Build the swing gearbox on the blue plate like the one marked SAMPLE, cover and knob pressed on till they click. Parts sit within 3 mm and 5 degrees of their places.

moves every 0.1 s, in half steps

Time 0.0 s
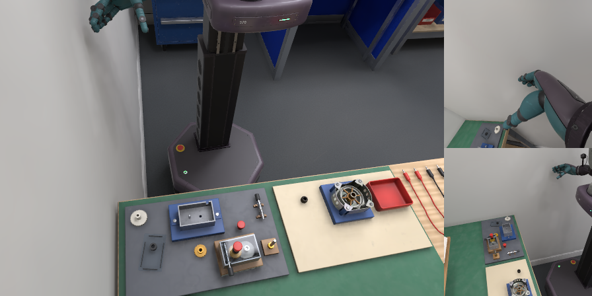C556 R447610409502539408400493496096t515488623i521606624m504606625r487607622l472604602e469509444

hold
Rm500498500
Ri498500500m500481499r500489501l500498501
Ri496500500m500456485r500458494l502476507
Ri495500500m502444462r502436467l506446496
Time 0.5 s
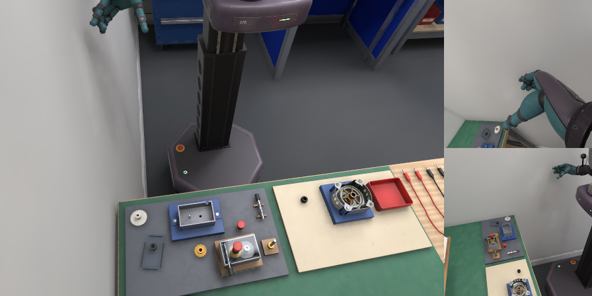C556 R447610409501539408400493496087t515488623i518605624m504574619r487580621l473591608e469509444

Ri496500500m502457456r503447447l507438468
Rm502480467r502475452l504460454
Rm501495486
Rm500499493l501500485
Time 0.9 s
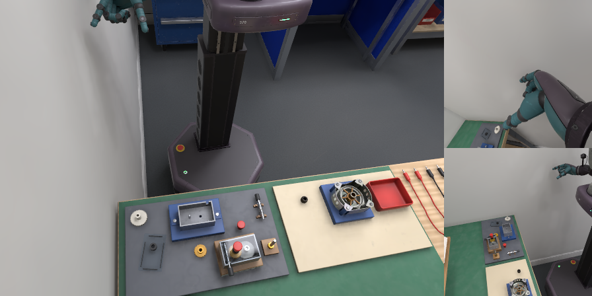C556 R447610409501539408400493496072t515488623i515605624m506543579r490540568l478539564e469509444

R501500499t500501501i500498501m500500495r500500498l501500494
R510498499t500512501i500483501l501500496e503498492
R524496499501498496500i500484501e507496479
R538498490504494487500t500514501i500487500e523486469
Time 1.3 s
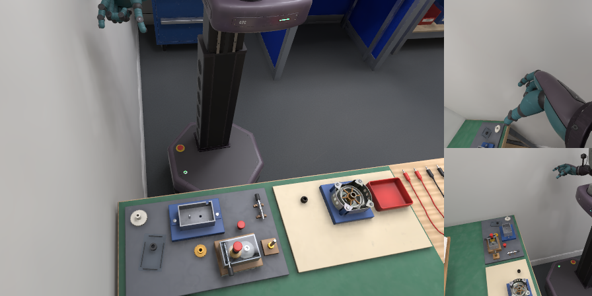C556 R448610409502540408400494495053t515498626i515590625m506543574r490540567l479539560e469509443

R548504477507486476500i500489500
R548514463511482466500t500505498i500487500
R541524453514480460500t500509499i500487500
R533530445520480458500t500511500i500488500e559466475
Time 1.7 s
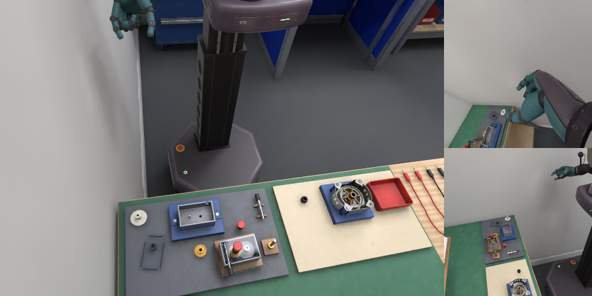C556 R456612404517543411402512487037t515508624i515576625m506543574r490540567l479539560e475505438

R523534441523480458500t500512500i500488500e557470477
R516536436528482458500t500511500i500495500e555472476
R513538434531484460500t500510500i500495500
R509542429534486463500t500510500
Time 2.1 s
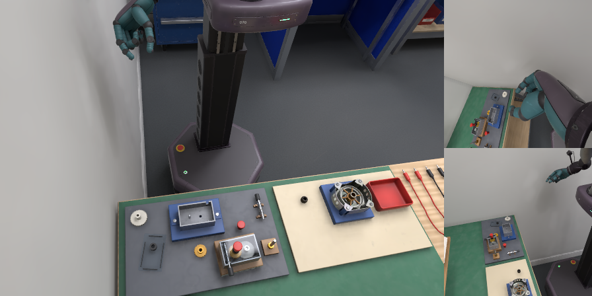C556 R459618394536548420409536480019t515521624i516568626m506543574r490540567l479539560e483501434

R509544426538488465500t500502500i500494499r500500499
R507546422541490470500t501518495i502479493m500500498r500500497l500500498
R506548421544494473500t500504499i500495499m500500501r500500499l501500500
R506550418545496480500t502520494i503484494m500500498r500501498l500500498
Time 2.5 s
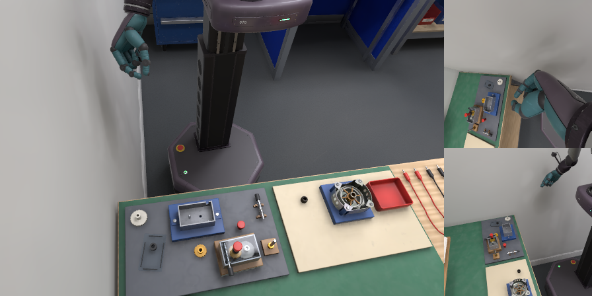C556 R461626383549556434418555485001t516533622i517555623m506543573r490540565l479539559e487500427

R504552417545500483500t499493502i498511503m500500501r500500501l500500501
R501552417545502492500t499494503i498511503r500500501
R501552417544504496500
R501554417542506503500t500496501m500500501
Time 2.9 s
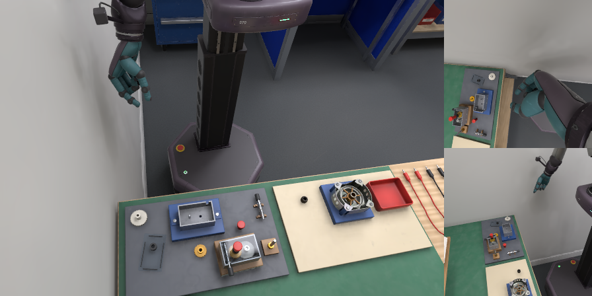C556 R461635371553567449421562499011t515528625i515565625m506543574r490540566l478539559e490503416

R503554415540510508500
R503556415537512514500
R503556415535512518500
R501556417531514523500
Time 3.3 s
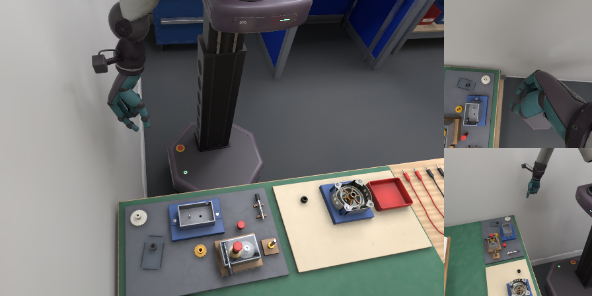C556 R461644358546580461418555516012t515528624i515565626m506543575r490540566l478539559e501511397

R503558418527514527500
R503558418521516533500
R503562421516516535500
R503562421510518538500
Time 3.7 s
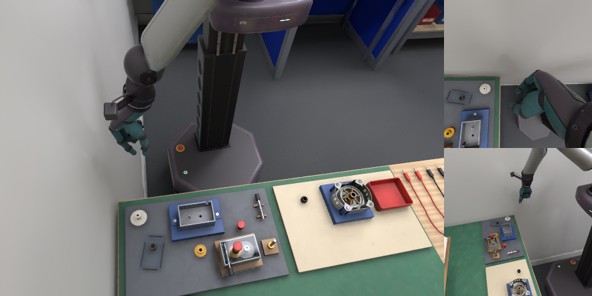C556 R461654346529590468412539528012t515528624i515566626m506543575r490540566l478539559e522527378

R503566421506518540500
R503568421500518542500
R503572421494518545500
R503578424490516547500
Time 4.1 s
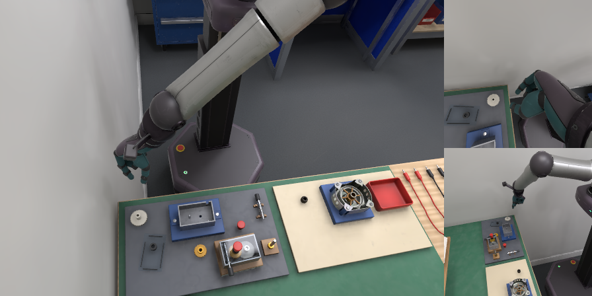C556 R460665333506594467409518537012t515528624i515566626m506543575r490540566l478539559e544551368

R501584425484516547500
R503586435482514541500
R503584446482510533500
R501572465486506523500
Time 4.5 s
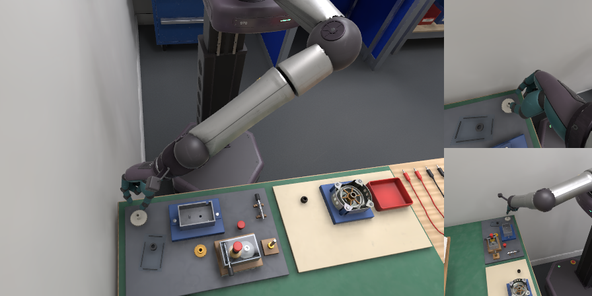C556 R460678323484590460410502543012t515528624i515566626m506543575r490540566l478539559e560584371

R500560480
R499542493496502507500
R499528499
R499516501
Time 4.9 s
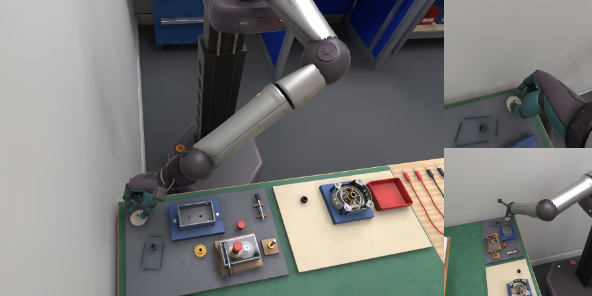C556 R459685321479588458410500544012t515528624i515566626m506543575r490540566l478539559e562597374

hold
hold
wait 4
R499498504
hold
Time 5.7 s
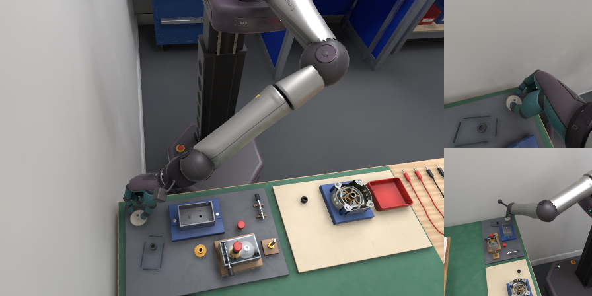C556 R459685321479588458410500544012t515528624i515566626m506543575r490540566l478539559e561598374

hold
hold
R499500501
R499508501499500499500
R499516501
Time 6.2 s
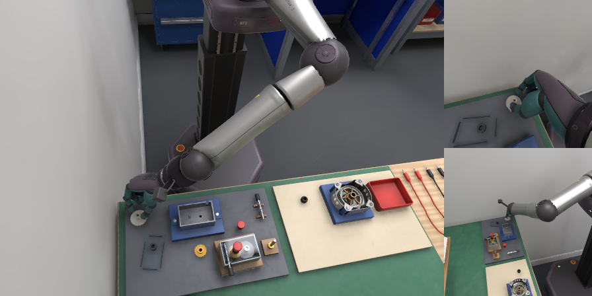C556 R459686321479588458410500544012t515528624i515566626m506543575r490540566l478539559e561598374

R499522501
R499522501t500504500i501495500
R500518500
Rt500504500i501494500
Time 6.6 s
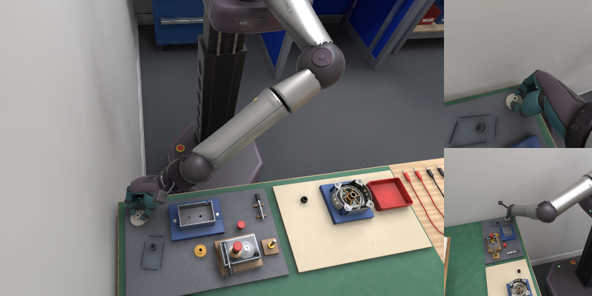C556 R459689321480588458410500544007t515531624i516561626m506543574r490540566l478539559e560600374

Rt500504500i500494500
Ri500495500
Rt499503500i500494500
Rt500501500i501497499
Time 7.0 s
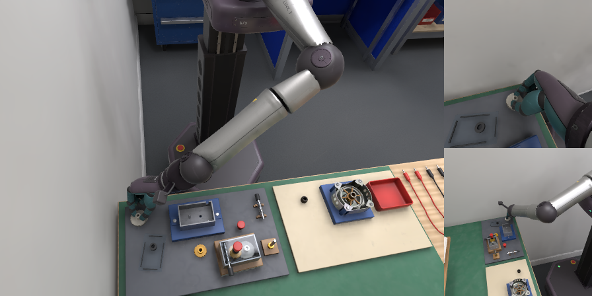C556 R459689321480588458410500544003t515533624i516558627m506543574r490540566l478539559e560601374

Rt500505498i501493497m500500498r500501499l501500499
Rt501507498i501492497m500500497r500500497l501500497
R499500501t501508498m500500497
Rt501508498m500500497r500500497
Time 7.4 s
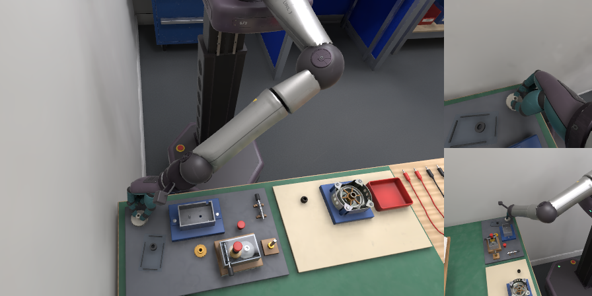C556 R459689321480588458410500544002t515533624i516556626m506544572r490540563l479539557e560601374

Rm500500497r500500497l501500498
Rm500500497l501501498
R500498503m500500497r500500497l500501498
R500486503
R501472501m500500497r500501498l500500498
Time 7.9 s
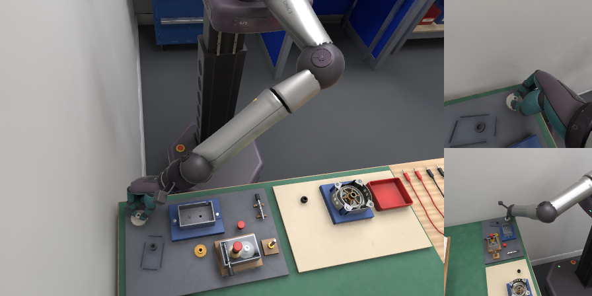C556 R459689321480588458410500544002t515533624i516557626m506544568r490540560l479540554e560601374

R510448501
R523430500e531456503
R548420500500502500500m500501498r500501499l500501499e557448517
R575420499e574454531
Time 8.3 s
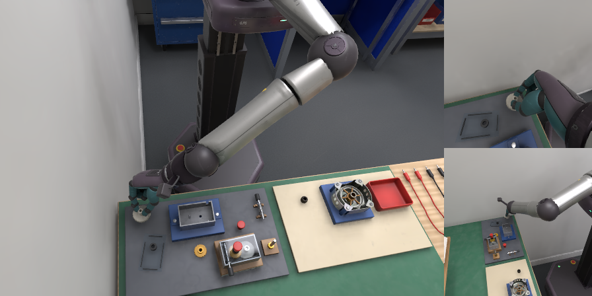C556 R464679321480588458410500544002t515533624i516557626m506545565r490541558l479540553e565594375

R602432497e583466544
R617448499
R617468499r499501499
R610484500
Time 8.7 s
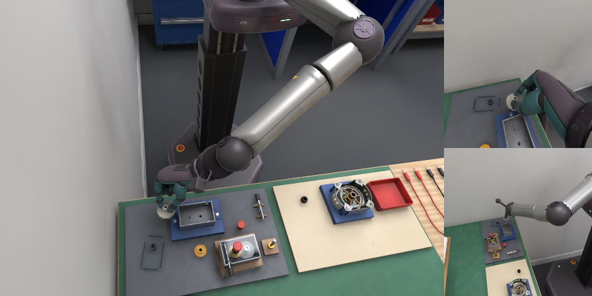C556 R481671320479588458410500544003t515533624i516557626m506545565r490542558l478541552e578589382

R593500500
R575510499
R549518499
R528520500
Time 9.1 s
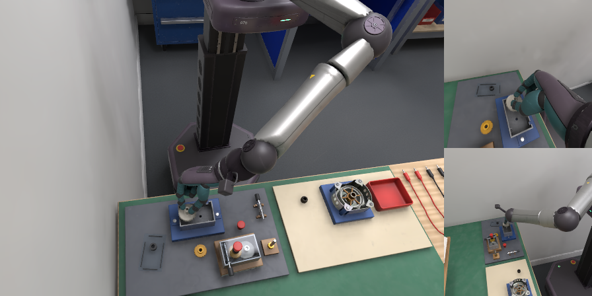C556 R493672320479588458410500544000t516537623i517553625m506545564r490542557l478541552e585591389

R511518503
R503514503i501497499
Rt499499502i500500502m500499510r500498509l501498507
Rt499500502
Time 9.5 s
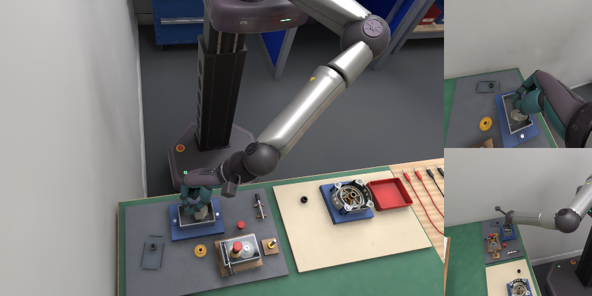C556 R494675320479588458410500544000t516538624i517552625m506544569r490541561l479540556e586593390

Rt499501501i499499501
Rt500501500i500501500r500500502l500500502
R503498503499494499500t500490500i498514500
R507498504499486496500i498517501
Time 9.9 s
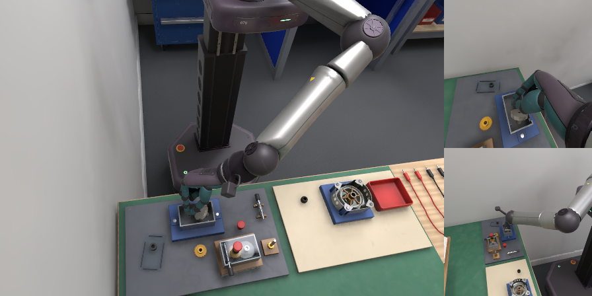C556 R494675320480588457410500543001t515534625i516557626m506544574r490540566l479539559e586593390

R511500506499476493500i499513499
R514500508499468490500
R517502508497464489500i500500499
R520502508496464487500
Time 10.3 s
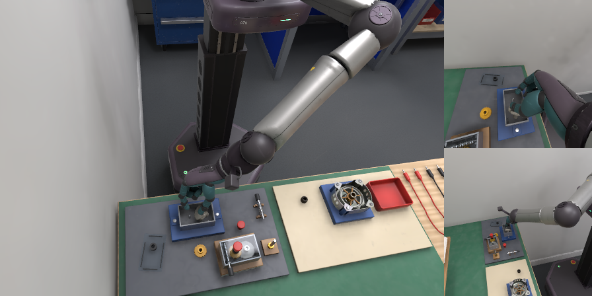C556 R497675321492589454404506528012t515528625i515566625m506544574r490540566l479539559e586584388

R520504508496464487500
R521508510497464489500
R520510508499466490500
R520512506497472492500
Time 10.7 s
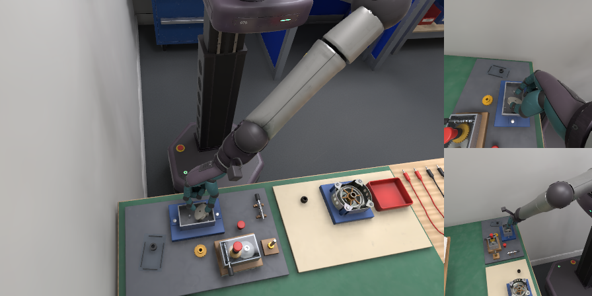C556 R501677322506588453401512510012t515528625i515565625m506544574r490540566l479539559e577567381

R517510503499480493500
R513508501499488496500
R508506503
hold
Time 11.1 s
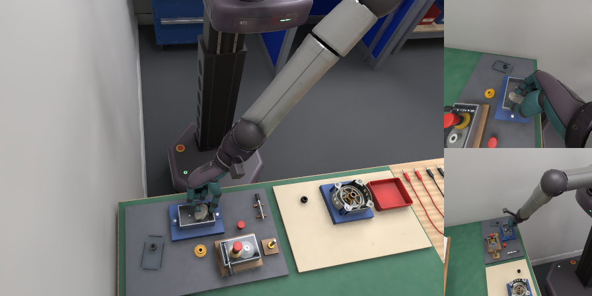C556 R503678322511588453401514503012t515528625i515565625m506544574r490540566l479539559e569559376

hold
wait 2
R499502501
R497506500
R496510501
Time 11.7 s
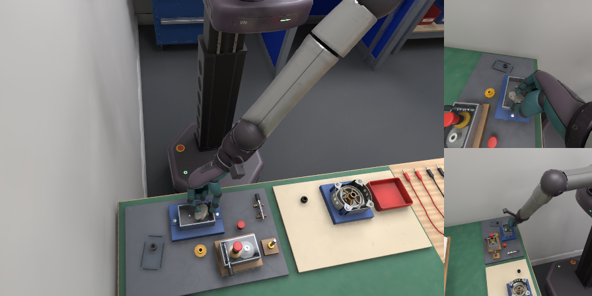C556 R503679322511588453401514503012t515528625i515565625m506544574r490540566l479539559e568559376

R496512501
R494510503
R496508501
R499498501
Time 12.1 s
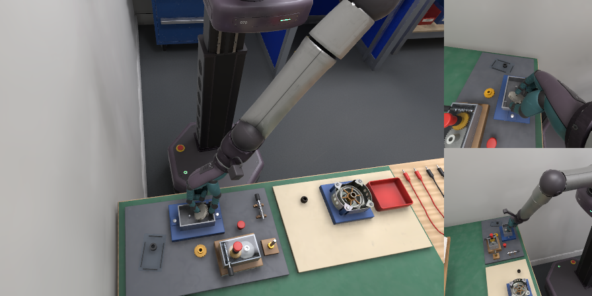C556 R503680322511587453401514503013t516527625i515565625m506544574r490540566l479539559e567560375

hold
hold
hold
Rt499500499
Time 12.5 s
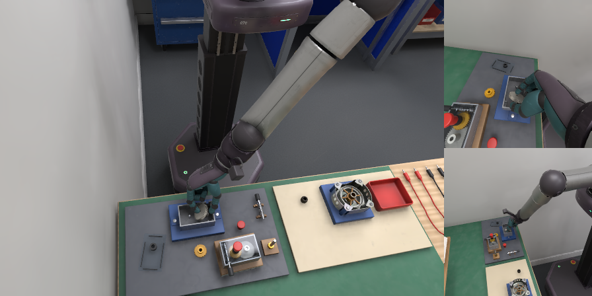C556 R503679322511588453401514503012t515528624i515565625m506544574r490540566l479539559e568560376

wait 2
R496500501
R494502500t501500500
R492502500
R492500500
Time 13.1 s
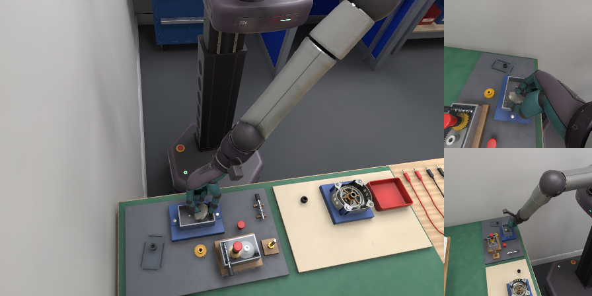C556 R502680322511588453401514503012t515528624i515565625m506544574r490540566l479539559e567560375

R489498500
R489494500
R489492500
R487492499
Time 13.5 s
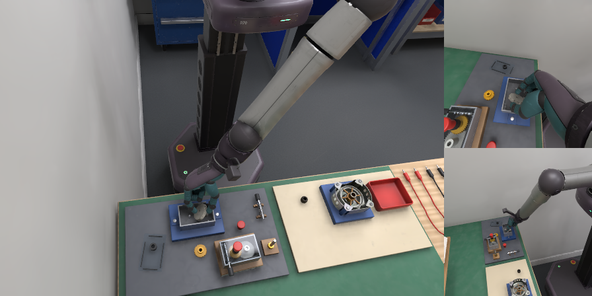C556 R501679321511588453401514503012t515528624i515565625m506544574r490540566l479539559e566559375

R486492500
R486494500
R486494500
R484496501
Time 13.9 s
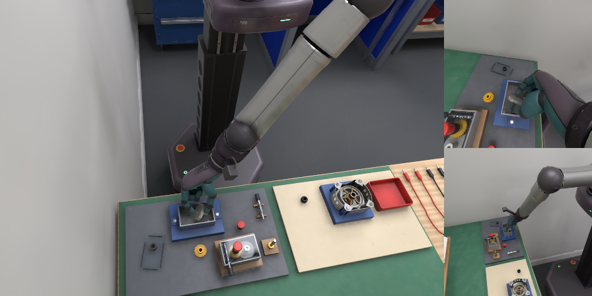C556 R499678321511588453401514503012t515528624i515565625m506544574r490540566l479539559e563558374

R483496500
R483498500
R486500500
R486500500
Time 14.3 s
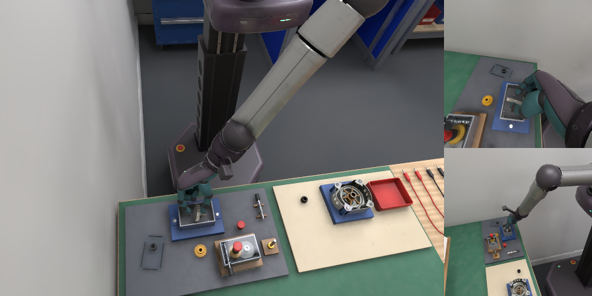C556 R497678321511588453401514503012t516528624i515565625m506544574r490540566l479539559e561557373

hold
hold
hold
hold
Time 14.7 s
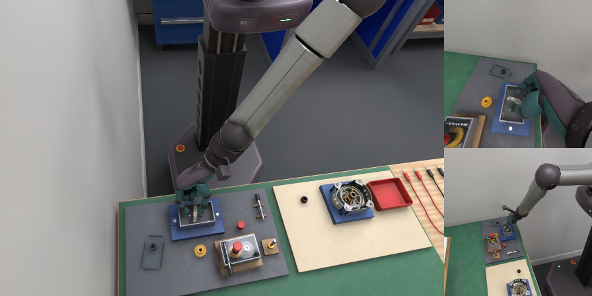C556 R496678321511588453401514503012t516528624i515565625m506544574r490540566l479539559e559557372

hold
hold
hold
hold
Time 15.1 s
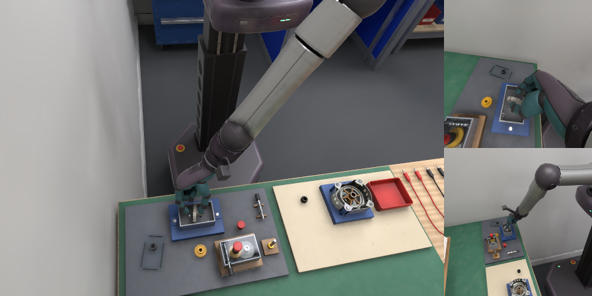C556 R496678321511588453401514503012t516528624i515565625m506544574r490540566l479539559e559557372

hold
hold
R500502503503498508500
R504504504506494517500
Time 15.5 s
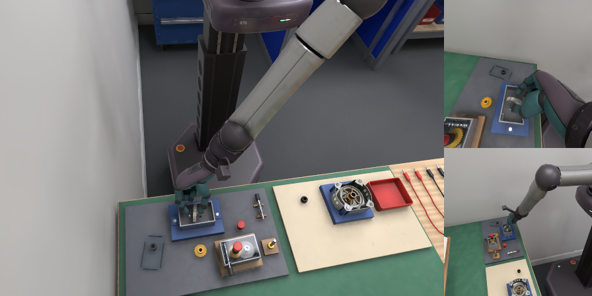C556 R496678321510588453401512503012t516528624i515565625m506544574r490540566l479539559e560558372

R507504504508492523500
R510500501508492523500
R506498500506494517500
hold
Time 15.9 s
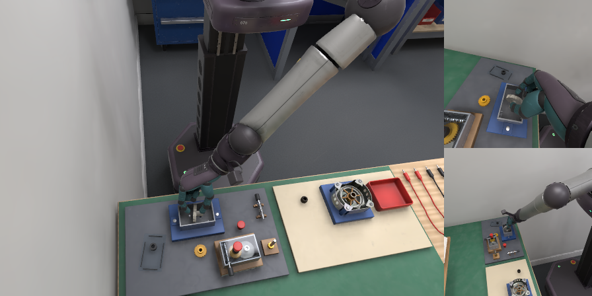C556 R497679321502591458400501499012t516528624i515565625m506544574r490540566l479539559e575569379

hold
Rt499503500i500496500
hold
Ri500496500
